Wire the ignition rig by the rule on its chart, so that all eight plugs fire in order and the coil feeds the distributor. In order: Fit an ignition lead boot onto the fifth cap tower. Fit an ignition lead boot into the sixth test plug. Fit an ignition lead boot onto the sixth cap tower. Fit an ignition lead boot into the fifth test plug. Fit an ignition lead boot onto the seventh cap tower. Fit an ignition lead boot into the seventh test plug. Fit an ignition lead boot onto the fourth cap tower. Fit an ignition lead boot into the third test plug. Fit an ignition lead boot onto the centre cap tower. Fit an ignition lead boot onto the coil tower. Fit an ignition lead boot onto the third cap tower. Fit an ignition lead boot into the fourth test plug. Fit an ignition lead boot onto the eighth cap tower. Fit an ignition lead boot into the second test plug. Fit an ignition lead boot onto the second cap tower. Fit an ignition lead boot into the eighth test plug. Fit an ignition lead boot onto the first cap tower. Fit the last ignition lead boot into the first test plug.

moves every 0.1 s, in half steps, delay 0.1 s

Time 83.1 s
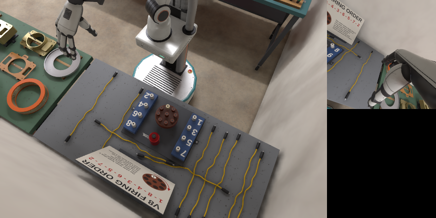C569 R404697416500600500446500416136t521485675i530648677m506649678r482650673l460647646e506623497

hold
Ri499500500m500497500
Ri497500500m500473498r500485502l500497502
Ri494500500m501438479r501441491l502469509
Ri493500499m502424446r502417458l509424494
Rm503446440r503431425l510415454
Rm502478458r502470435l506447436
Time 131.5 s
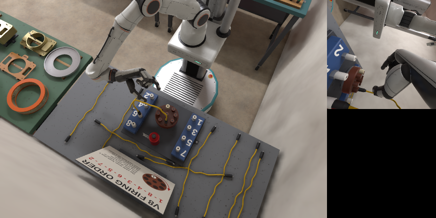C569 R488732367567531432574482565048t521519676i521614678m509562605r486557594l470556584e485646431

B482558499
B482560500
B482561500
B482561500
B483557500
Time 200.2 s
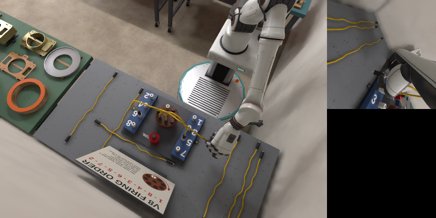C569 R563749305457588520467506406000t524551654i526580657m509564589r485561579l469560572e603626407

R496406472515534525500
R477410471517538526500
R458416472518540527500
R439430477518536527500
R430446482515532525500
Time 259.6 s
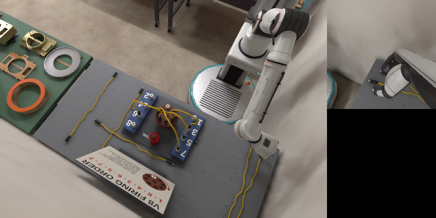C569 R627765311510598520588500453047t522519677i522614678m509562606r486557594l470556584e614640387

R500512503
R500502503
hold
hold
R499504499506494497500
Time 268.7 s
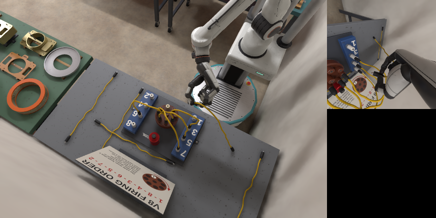C569 R535714343449543426586523454002t527548654i528578656m509564589r485561579l468560572e614613440

R402568533490504475500
R411572524492504479500
R427568509495502487500
R446556494498502496500
R468538484
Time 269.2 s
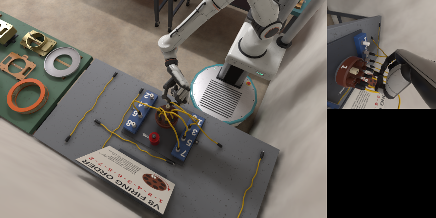C569 R508734350459547422588499453002t527548654i528578656m509564589r485561579l468560572e577633434

R485520484
R498506490
Rt504515493
Rt503511496i499490495
Rt501506498i499494497m500500499r500501499
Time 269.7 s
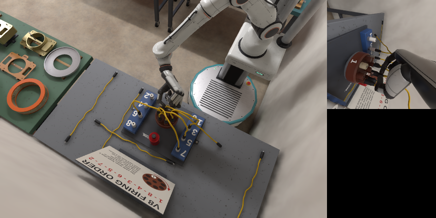C569 R504739347458547423588499452002t527548654i528578656m509564589r485561579l468560572e575635433

hold
Ri501495497
R504498498m500500501
hold
R506498500
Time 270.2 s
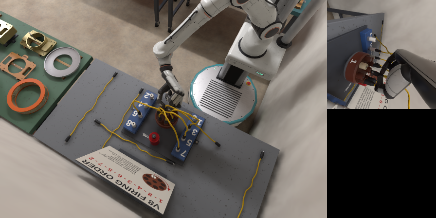C569 R505739347457547423588500452002t527548654i526579656m509564588r485562579l468560572e575635433

hold
hold
hold
hold
hold
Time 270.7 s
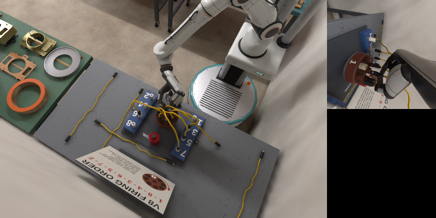C569 R505739347457547423588500452002t527548654i526579656m509564589r485562579l468560572e576635433

hold
R504498496
R505502491
R506506487
R506508487
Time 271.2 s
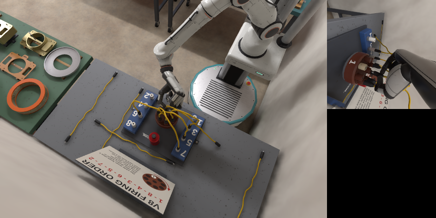C569 R505739346458547423588500452002t527548654i526579656m509564589r485562579l468560572e575635432

R505508488t500507497i501494497
R504506490
R502504489
R501504490497500500500
R501504501492500500500
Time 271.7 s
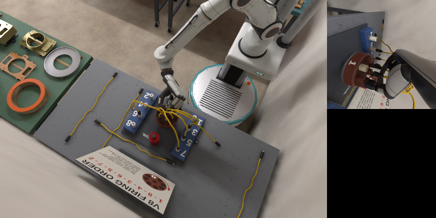C569 R506742342458547423588500452002t526548654i526579656m509564589r485562579l468560572e574637430

R503504511485500502500t501508497i501492496
R503506514480502504500t502510496i502490495
R503506511482502502500t502511495i502489494
R502504507487500502500t502513494i502487493
Rt502514494i503486493
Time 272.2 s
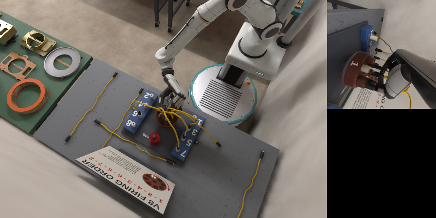C569 R506742344456536418587495451002t526549654i526579656m509564589r485562579l468560572e571640432

Rt502515494i503485492
hold
hold
hold
hold
